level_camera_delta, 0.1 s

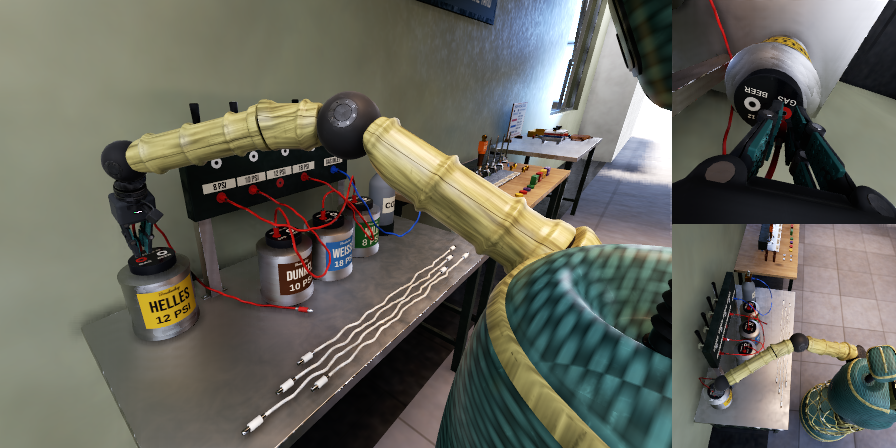R -493 369 732, -22 95 21, -69 0 -73, 14. Base. Camera 638, 0 39 92, 100 0 0

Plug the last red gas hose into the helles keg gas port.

R499508499500500500486 B500500500
